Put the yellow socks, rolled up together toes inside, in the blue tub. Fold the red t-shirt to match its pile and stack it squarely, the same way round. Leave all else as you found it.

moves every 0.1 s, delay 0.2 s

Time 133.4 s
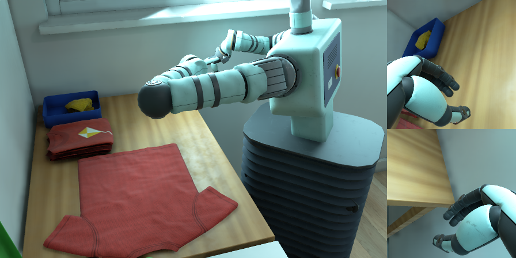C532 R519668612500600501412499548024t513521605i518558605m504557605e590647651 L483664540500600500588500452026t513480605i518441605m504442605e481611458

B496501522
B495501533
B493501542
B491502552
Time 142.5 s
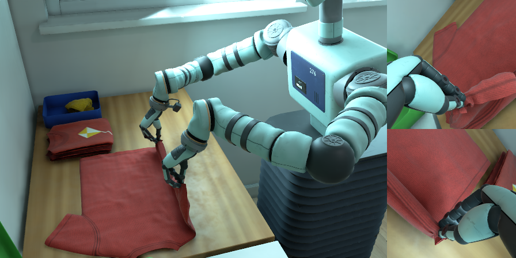C532 R472678513526596508408527472000t512534605i518543606m504542605e513644584 L494659438513599504595486529000t511465605i518463604m502457606e569610395

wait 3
R497499499501500497500 L488504497500500498500
R492500498502500493500 L475510493501500496500
R491502498502500492500 L471513492501500496500
R491502498502500492500 L472514492501500496500
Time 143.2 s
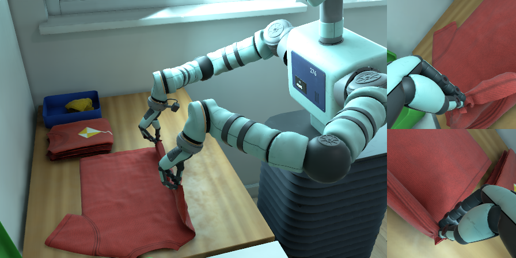C532 R471678513530595509409531473000t512534605i518543606m504542605e512644583 L490661437515599504594484529000t511465605i518463604m502457606e568610396

R493502498503500492500 L475515493501500496500
R494502498503500493500 L477516493501500496500
R494503498502500493500 L478519493501500496500
R494505498502500492500 L478521494501500496500
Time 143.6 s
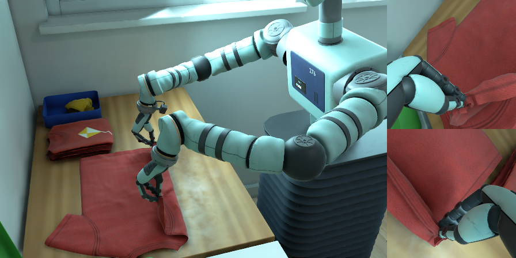C532 R467680512542590513414544474000t512534605i518543606m504542605e510641576 L478668433523597507593476528000t511465605i518463604m502457606e559615404

R495505498502500492500 L480522495501500497500
R496505499502500494500 L484521496501500498500
R497505500501500496500 L489517497500500499500
R499503500501500497500 L493513498
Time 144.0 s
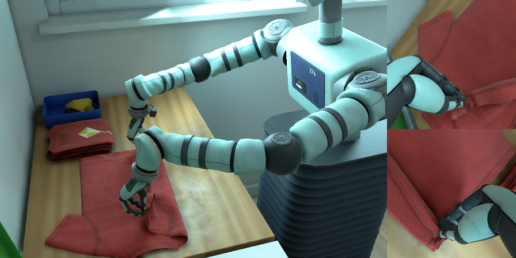C532 R465683511552584516420555476000t512534605i518543606m504542605e509638568 L469677430529595509591470528000t511465605i518463604m502457606e551620415

R500502500501500498500 L496510498
R500502500 L498507498
R500501500 L500503500
Ri498487494
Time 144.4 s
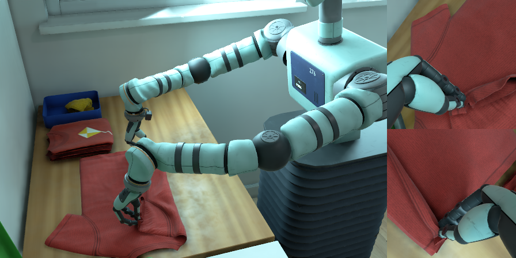C532 R464685511556581517422559477000t512534605i518543606m504542605e509637564 L465684429530595509591469528000t511465605i518463604m502457606e547624422

R502498501500500500500
R502498501
Rt504522490m500491496
hold
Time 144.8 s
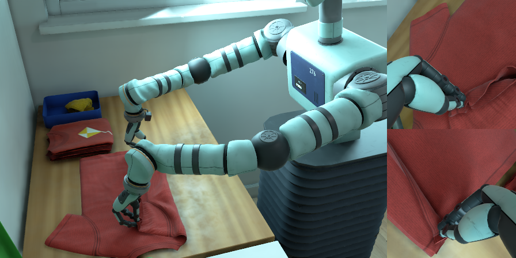C532 R463685511556581517422559477000t511535605i518537604m504542606e509638563 L465684429529595509591469528000t511465605i518463604m502457606e547624423

hold
R502498500i498490495
L503498501
hold
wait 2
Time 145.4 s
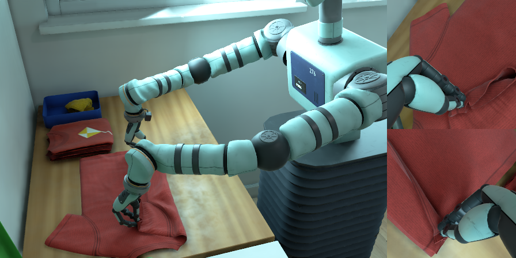C532 R464685511556581517422559477000t511536604i518537604m504543606e509638563 L465684429529595509591469528000t511465605i518463604m502457606e547624423

hold
R499497501498500507500t504518492i499492496m500492496 L501498499499500503500t503481492i498508496m502507496
R497497501496500514500t503505497i500505501m499501498 L500498499498500506500t502494497i500498500m501498499
R497497500495500515500t502490500i501515502m499512500 L499498499498500507500t501509500i501483503m501488500
R497497499495500514500t502485501i501518502m499515500 L499498499499500506500t501515500i500484501m500487499
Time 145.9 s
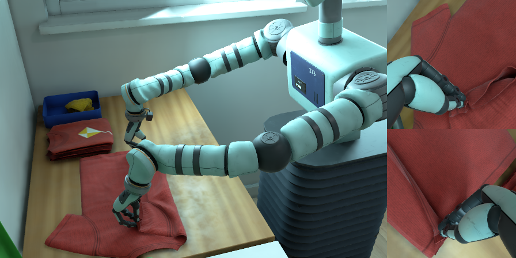C532 R463685511550585515418552476000t510536604i517538604m504543606e509638565 L465685428527596508592472528000t512465605i518462604m503456606e548625422

R496498500496500513500t502483501i500517501m500514499 L498498499499500506500t502517500i500483500m500487499
R496498499497500513500t501490500i500509499m500506499 L497498500498500506500t501510500i499490500m500493500
R496498499497500512500t500496499i500503499 L496498499498500506500t500504500m500497500
R496498499496500510500t500499500 L495498498499500506500
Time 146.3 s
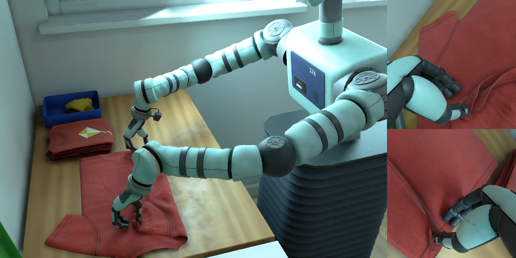C532 R460685510531595509409532473022t513522605i518556606m503558605e511642573 L463684428517598505594482529022t513478604i518445605m504443605e550625418

R496498499497500509500t500501500 L495498498499500505500
R495498499498500508500 L494498498498500504500
R493498498498500507500t500501500 L492499498499500504500
R491498497498500506500 L491499497499500503500
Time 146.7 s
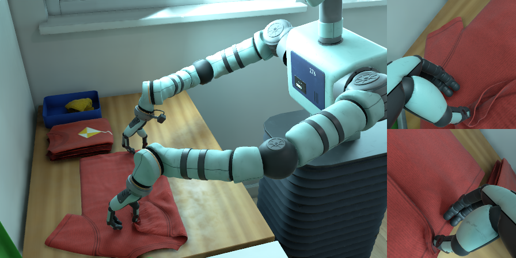C532 R457685509516599505406517472025t513521604i518558605m503558605e512645577 L460684427510599503595490529027t513481605i518442606m504441605e550626418

R490498497498500505500 L490498497499500502500
R490498497499500505500 L490498497499500502500
R492498497499500505500 L493498498499500503500
R495497498499500504500 L496497499
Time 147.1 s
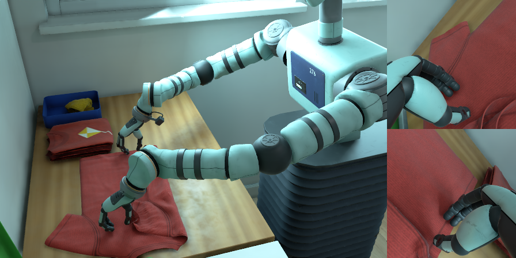C532 R451685508507600502404507471024t513521604i518558605m503558605e512645576 L454685425506600502596494529027t513481605i518442606m504441605e547626424

R499492500499500503500 L499492499499500502500
R501486501499500503500 L502486500499500503500
R502479501 L503478501
R502475500499500502500 L503475501500500502500
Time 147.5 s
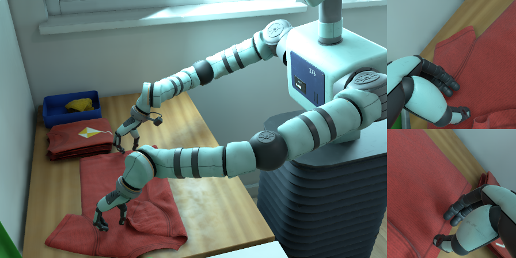C532 R450683507502600501404502471024t513521604i518558605m503558605e512645576 L452683425503600500596497529027t513481605i518442606m504441605e546626425

R501483500 L503482500
R501493500500500500500
hold
hold
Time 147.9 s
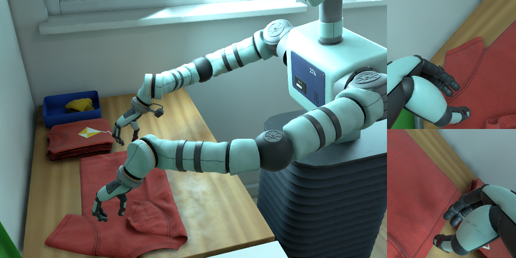C532 R450675507500600500404500471024t513521604i518558605m503558605e511643578 L452675425500600500596500529027t513481605i518442606m504441605e548623420

L502498501 B501500500
Le498497502 B509500500
B521500499
B533500498
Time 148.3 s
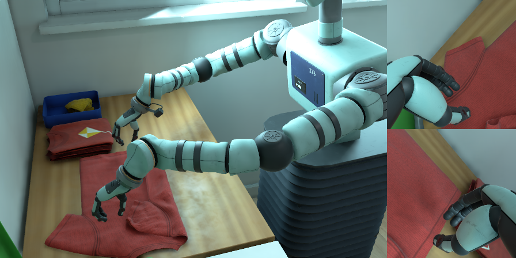C532 R450675507500600500404500471024t513521604i518558605m503558605e511643577 L452675425500600500596500529027t513481605i518442606m504441605e548623420

B538500498
L498501499500500500500 B533500499
B521500499
hold
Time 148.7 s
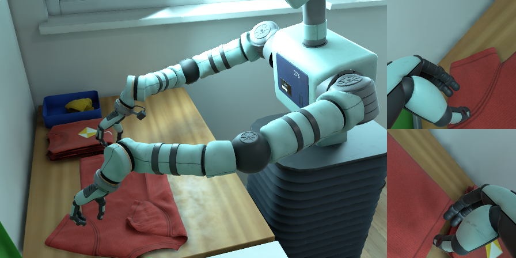C532 R435676503501600500404501472024t513521604i518558605m503558605e499643574 L437676421501600500596499528027t513481605i518442606m504441605e535622417

hold
hold
hold
hold
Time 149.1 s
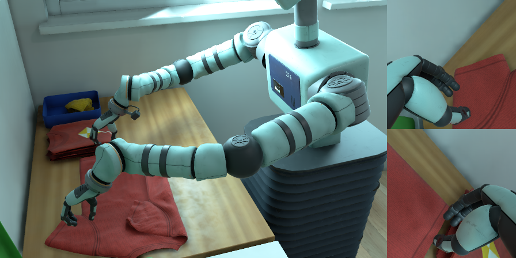C532 R434674503499600500404499472024t513521604i518558605m503558605e494643573 L436674421499600500596501528027t513481605i518442606m504441605e531621414

L498502500
hold
hold
hold
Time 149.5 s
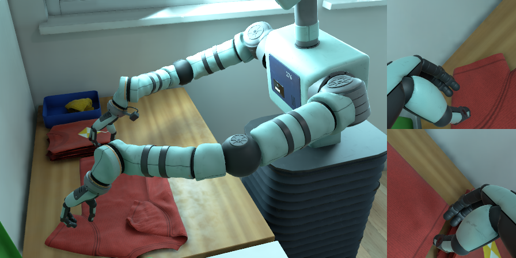C532 R432676503500600500404500472024t513521604i518558605m503558605e494643573 L434676420500600500596500528027t513481605i518442606m504441605e530622415

hold
Re497495500
Re492481505
Re489469508
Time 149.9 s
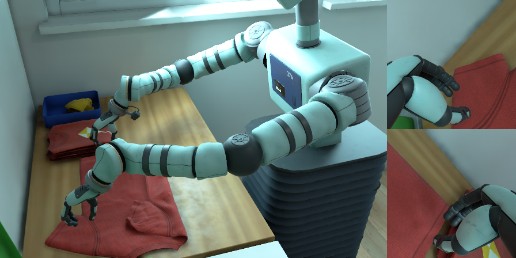C532 R433676503500600500404500472024t513521604i518558605m503558605e494642573 L434675420500600500596500528027t513481605i518442606m504441605e530622415

R502497500e489465506
Re490465503
Re492465500
Re493466497
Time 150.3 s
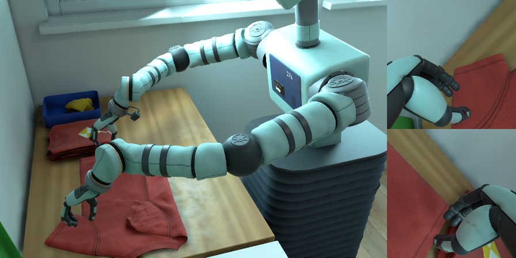C532 R433676503500600500404500472024t513521604i518558605m503558605e490632576 L434675420500600500596500528027t513481605i518442606m504441605e530622415

Re494467494
Re496468492
R501497501e498476492
Re499490494
